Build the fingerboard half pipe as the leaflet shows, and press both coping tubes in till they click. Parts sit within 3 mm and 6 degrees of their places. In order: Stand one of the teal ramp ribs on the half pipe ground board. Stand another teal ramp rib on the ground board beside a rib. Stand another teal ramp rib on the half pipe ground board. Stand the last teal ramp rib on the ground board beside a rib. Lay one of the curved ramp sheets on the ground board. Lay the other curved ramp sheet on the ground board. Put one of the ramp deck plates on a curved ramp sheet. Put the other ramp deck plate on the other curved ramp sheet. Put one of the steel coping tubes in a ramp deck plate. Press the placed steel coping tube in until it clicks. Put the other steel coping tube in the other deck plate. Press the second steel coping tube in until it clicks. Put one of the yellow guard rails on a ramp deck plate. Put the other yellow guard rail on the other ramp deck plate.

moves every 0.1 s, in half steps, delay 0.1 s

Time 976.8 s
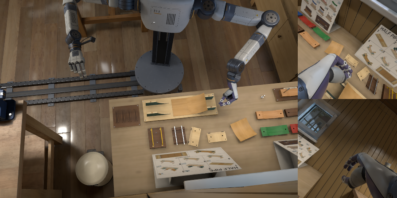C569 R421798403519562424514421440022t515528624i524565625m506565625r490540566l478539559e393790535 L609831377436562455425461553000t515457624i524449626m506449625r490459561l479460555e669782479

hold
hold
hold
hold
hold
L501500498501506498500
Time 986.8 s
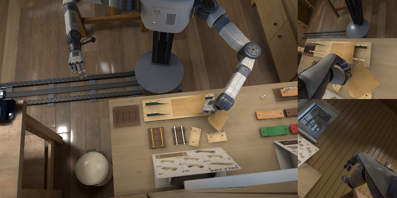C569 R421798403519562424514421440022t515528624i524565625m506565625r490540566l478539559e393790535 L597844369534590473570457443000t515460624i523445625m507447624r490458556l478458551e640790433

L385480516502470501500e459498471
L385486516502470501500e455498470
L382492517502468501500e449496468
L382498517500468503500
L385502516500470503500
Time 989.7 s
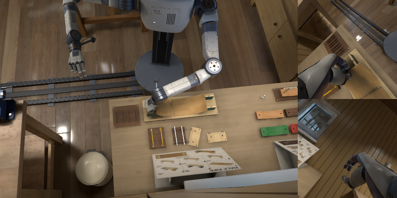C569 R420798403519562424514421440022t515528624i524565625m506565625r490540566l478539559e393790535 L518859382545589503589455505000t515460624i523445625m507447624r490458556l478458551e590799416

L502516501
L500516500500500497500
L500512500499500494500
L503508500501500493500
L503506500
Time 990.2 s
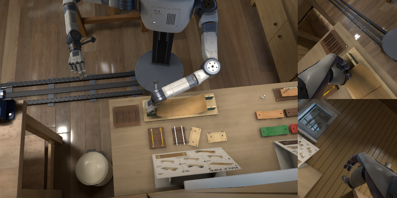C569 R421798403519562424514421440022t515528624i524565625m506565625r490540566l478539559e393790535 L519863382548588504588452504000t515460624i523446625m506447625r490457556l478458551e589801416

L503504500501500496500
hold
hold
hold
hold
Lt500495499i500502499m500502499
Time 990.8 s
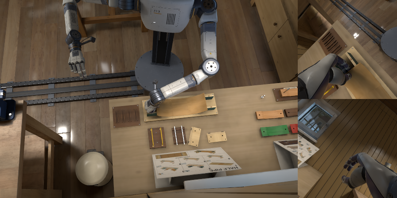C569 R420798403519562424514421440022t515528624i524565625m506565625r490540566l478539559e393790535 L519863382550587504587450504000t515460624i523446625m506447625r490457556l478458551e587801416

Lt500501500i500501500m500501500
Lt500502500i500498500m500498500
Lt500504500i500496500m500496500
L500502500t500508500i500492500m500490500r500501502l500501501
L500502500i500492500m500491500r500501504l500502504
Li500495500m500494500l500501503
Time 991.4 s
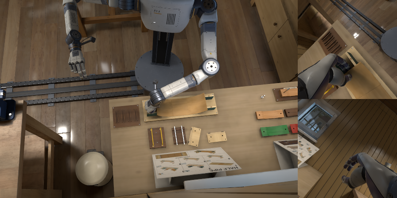C569 R421798403519562424514421440022t515528624i524565625m506565625r490540566l478539559e393790535 L519863382550587504587450504008t515465624i523441625m506442625r490458557l478459552e587801416

Lm500499500r500501506l501502503
Lr500501505l501501504
Lr500501505l501501504
Lr500500502
Lr500500502
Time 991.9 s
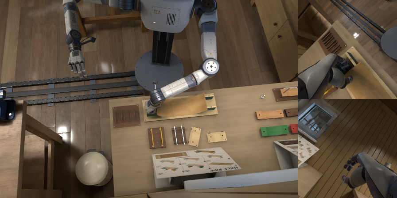C569 R421798403519562424514421440022t515528624i524565625m506565625r490540566l478539559e393790535 L519863382550587504587450504018t515470624i523437625m506437625r490460564l479461558e587801416

Lr500500501l500500501
hold
L497498500
L494494501
L490488500
L488480498t500507500i500494500m500493500e494484498
L491470498499498502500t500519500i500482500m500481500e497478495
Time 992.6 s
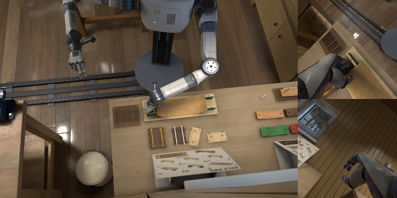C569 R421798403519562424514421440022t515528624i524565625m506565625r490540566l478539559e393790535 L518862382550587504587450504018t515470624i523437625m506437625r490460566l478461559e587800416

L497460495499492502500t500525500i500475500m500476500
L515454489499482504500t500520500i500480500m500480500
L537452481500470510500
L565456468497458513500
L586466459496450515500
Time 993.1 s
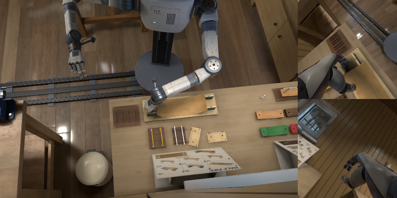C569 R420799403519562424514421440022t515528624i524565625m506565625r490540566l478539559e393790535 L520852380546588509587453515069t515495625i523411625m506411625r490460566l478461559e591795415

L601482454493448515500
L606496450493448515500e603498526
L608508452491452514500
L609512450491452511500
L606520453491454511500
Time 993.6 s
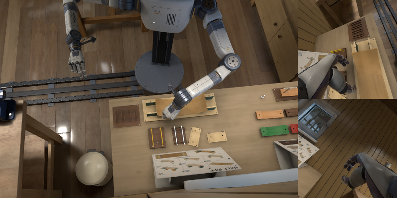C569 R421798403519562424514421440022t515528624i524565625m506565625r490540566l478539559e393790535 L544848369527594520577466554071t515497624i523410625m506410625r490460566l478461559e616794420

L606524453490454509500
L608528452488456508500
L606528453488456508500e554506535
L605530455486456507500
L605532455488456505500
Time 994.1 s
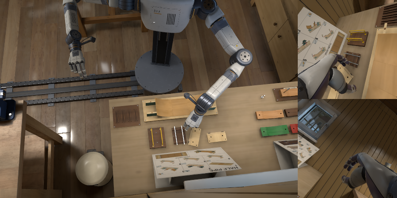C569 R421798403519562424514421440022t515528624i524565625m506565625r490540566l478539559e393790535 L570855357511598519551478583071t515497624i523410625m506410625r490460566l478461559e632798429

L602534455486456504500
L602534455486454504500
L600536458486454501500
L594534459486456501500e513508516
L582532464487460500500e505506507
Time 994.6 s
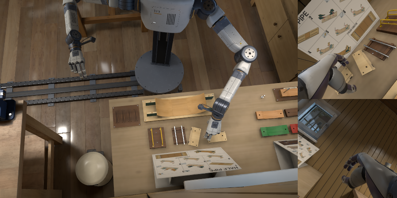C569 R421798403519562424514421440022t515528624i524565625m506565625r490540566l478539559e393790535 L596863345501600510515490598071t515497624i523410625m506410625r490460566l478461559e640801435

L566524471488466498500
L541518482491478498500
L526510488494486498500
L512506495497494500500
hold
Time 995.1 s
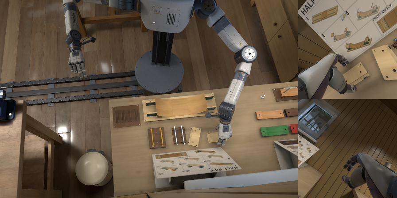C569 R421798403519562424514421440022t515528624i524565625m506565625r490540566l478539559e393790535 L611869338500600501490499599071t515497624i523410625m506410625r490460566l478461559e641803437

L500500500500498500500
hold
hold
L500500500
hold
hold
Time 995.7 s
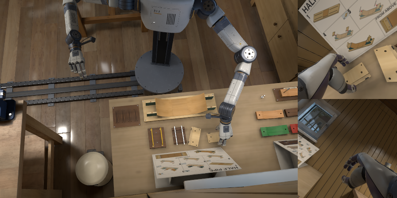C569 R421798403519562424514421440022t515528624i524565625m506565625r490540566l478539559e393790535 L611869338500600501488499599071t515497624i523410625m506410625r490460566l478461559e641803436

L500504500
L500506500
L500514500
L502518501
L502526501500502500500
L502528501
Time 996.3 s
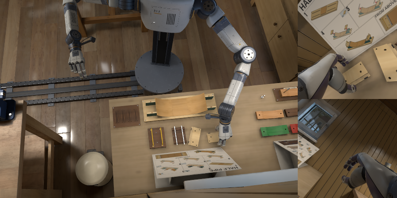C569 R420798403519562424514421440022t515528624i524565625m506565625r490540566l478539559e393790535 L612872338500600501488499599071t515497624i523410625m506410625r490460566l478461559e640804436

L502528501
L500522500
L500516500
L500510500
L500506500
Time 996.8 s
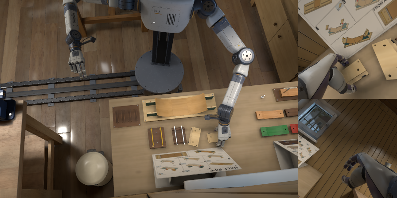C569 R421798403519562424514421440022t515528624i524565625m506565625r490540566l478539559e393790535 L612878338500600501489499599071t515497624i523410625m506410625r490460566l478461559e639806436

hold
hold
Lt500494500i500507500m501506500
Lt500488500i500513500m501512500
Lt500488500i500513500
Lt500489500i500512500m500512500
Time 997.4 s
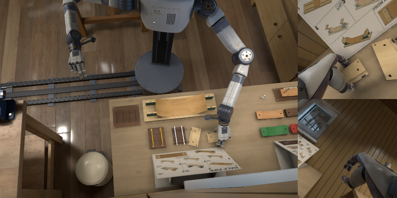C569 R421798403519562424514421440022t515528624i524565625m506565625r490540566l478539559e393790535 L612878338500600501489499599057t515490625i523418625m507417625r490460566l478461559e638807436

Lt500499500i500501500m499500500
Lt501493500i500502500m499501500r500500498l500500499
Lt502486498i499504499m500502499r500500497l501500497
Lt502488499
Lt501494500i500503500m500501500r500500497l501499497
Lm500502500r500500497
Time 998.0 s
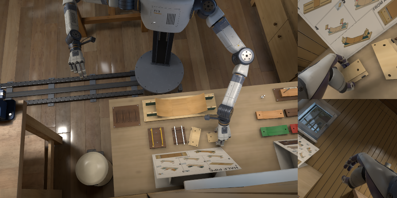C569 R420798403519562424514421440022t515528624i524565625m506565625r490540566l478539559e393790535 L612878338500600501489499599052t515487624i523420625m506419625r490460564l479461557e638807436

Lt500494500i500507500m500506500l500499498
Lt500492499m500507499r500499498l500499498
Lt500490499i499508499m500507499r500499498
Lt501488498i499508499m500507498r500499498l500499498
L502504501t501487498i499509499r500499498
L502500501t501486498m499508499r500499498l500499498
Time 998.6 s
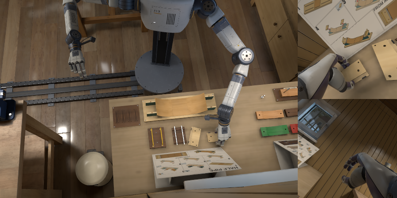C569 R420798403519562424514421440022t515528624i524565625m506565625r490540566l478539559e393790535 L612877338500600501489499599047t515484624i524422625m507422625r490459559l479459553e638807436

L502492501
L500480500r499499498
L492468504500504500500
L477464509500510500500
L455464517503520500500
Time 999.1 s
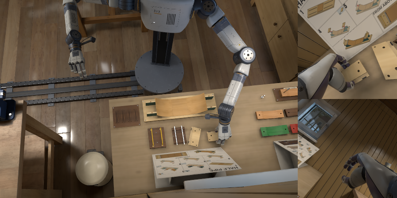C569 R421798403519562424514421440022t515528624i524565625m506565625r490540566l478539559e393790535 L611873339500600501490499600047t515485624i524423625m506423625r490457557l478458551e640805437

L433468525503530500500e507484501
L415470533504538501500e504480495
L403470539506542499500e498486493
L397466539506544499500e492492491
L395466542506546499500e487492487
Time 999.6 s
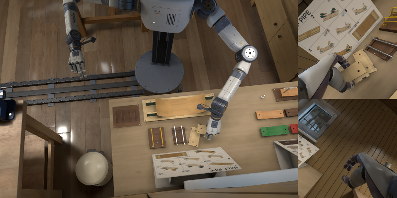C569 R421798403519562424514421440022t515528624i524565625m506565625r490540566l478539559e393790535 L591865346501600504520496598047t515485625i523423625m506423625r489457557l478458551e641801436

L396466541506544499500e481492482
L396466541507544498500e474490475
L396466541507544498500e468492473
L397468542507544498500e465492473
L395470542507544498500e456492469
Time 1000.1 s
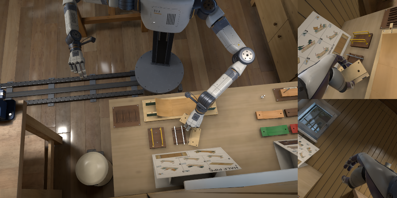C569 R421798403519562424514421440022t515528624i524565625m506565625r490540566l478539559e393790535 L565856357505600508556490582047t515485625i523423625m506423625r489457557l478458551e636799431

L395474542505544497500e450492466
L395478542505544497500e444494467
L390482544505546497500e439496467
L392488543504544495500
L392494543504544495500
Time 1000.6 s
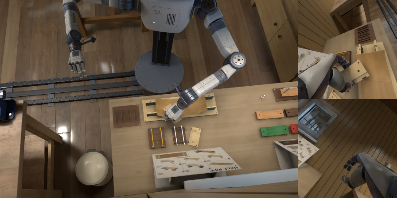C569 R421798403519562424514421440022t515528624i524565625m506565625r490540566l478539559e393790535 L538851368512599509583485554047t515485625i523423625m506423625r489457557l478458551e622798423

L393504544503544497500
L400512542503544497500
L411518538503538497500
L428518531501532496500
L447516523500524497500e447502492
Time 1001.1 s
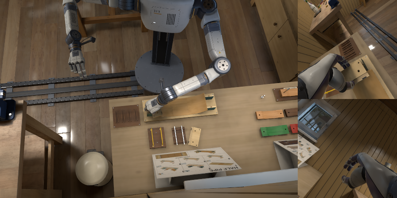C569 R420799403519562424514421440022t515528624i524565625m506565625r490540566l478539559e393790535 L513853379518598506596481520047t515485625i523423625m506423625r489457557l478458551e602800417

L467512514500516500500
L482506506500508500500
hold
L497500500
hold
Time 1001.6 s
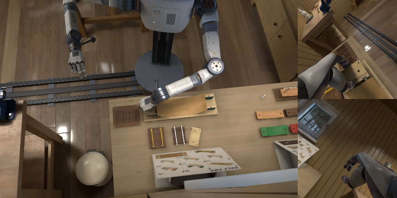C569 R421798403519562424514421440022t515528624i524565625m506565625r490540566l478539559e393790535 L507855381520598504597479510047t515485625i523423625m506423625r489457557l478458551e593800416

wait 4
L502504501
L502508501
L502512501498498499500
L503514500
L503514500
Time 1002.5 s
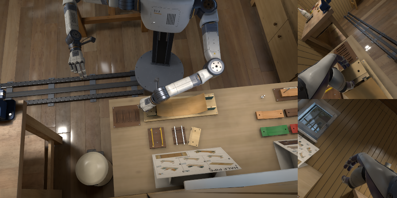C569 R421798403519562424514421440022t515528624i524565625m506565625r490540566l478539559e393790535 L507857381521598503597479511047t515485625i523423625m506423625r489457557l478458551e594801416

L503512500
L503508500
L504504501
L506502502499500502500
L506500502499500504500
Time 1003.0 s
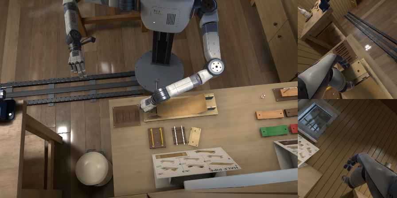C569 R420798403519562424514421440022t515528624i524565625m506565625r490540566l478539559e393790535 L508859381521598503597479511047t515485625i523423625m506423625r489457557l478458551e594802416

L504500501499498507500
L506500499500500510500
L503502500500500510500
L503502500500500510500
hold
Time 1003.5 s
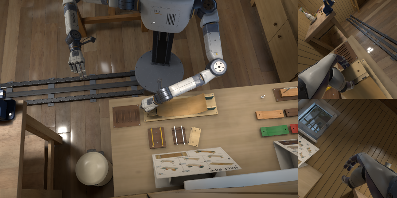C569 R420798403519562424514421440022t515528624i524565625m506565625r490540566l478539559e393790535 L508859382514599502598486512047t515485625i523423625m506423625r489457557l478458551e598804417

hold
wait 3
Lt500492499i500504499m500503499
Lt500501500i500501500m500501500
Lt500502500i500498500m500498500
Lt500505500i500496500m500496500
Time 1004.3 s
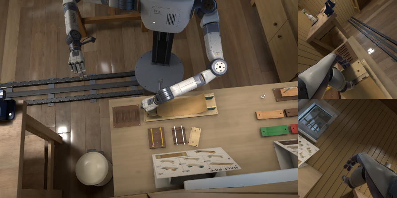C569 R420798403519562424514421440022t515528624i524565625m506565625r490540566l478539559e393790535 L509859382512599502599488512047t515485624i524423625m506422625r489457557l478458551e599805418

Lt500506500i500493500m500493500r500501502l500501502
Lr501502503l500502504
Lt500502500r501503504l500501503
Li500499500r500501506l501502503
Ll501502503
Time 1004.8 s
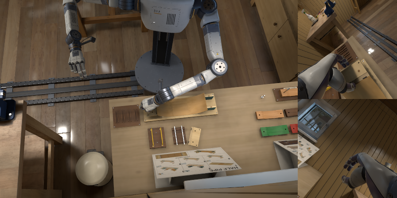C569 R421798403519562424514421440022t515528624i524565625m506565625r490540566l478539559e393790535 L509859382512599502599488512060t515491625i524416625m506416625r490459560l478460555e599805418

Ll501501503
Lr500500502
L500498500r500500502l500500502
L500494500
L500492500l500500501
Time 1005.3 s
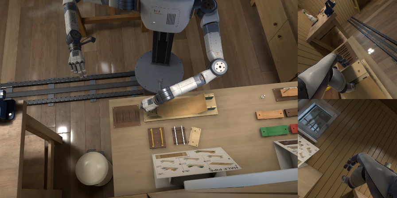C569 R421798403519562424514421440022t515528624i524565625m506565625r490540566l478539559e393790535 L509859382512599502599488512061t515491624i524416625m506415625r490460566l479462559e599805418

L500494500
L500496500
hold
hold
hold
L500494500
